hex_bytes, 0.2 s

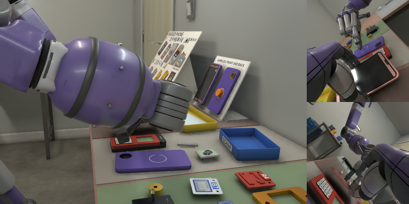R -42 188 617, -1 70 72, -48 -63 61, 17, tips 15 24 124, 15 69 126, 6 43 74, -10 40 66. L -44 227 707, 18 94 -29, -41 34 85, 68, tips 15 -5 124, 23 -88 125, 6 -89 125, -10 -42 56. Base. Camera 268, 0 25 97, 100 -1 0

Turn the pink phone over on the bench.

800800800800800800D398008008008008008008008008008008008007CA79C7EB9657A172C71C800800800800800800800800800800800800800800800
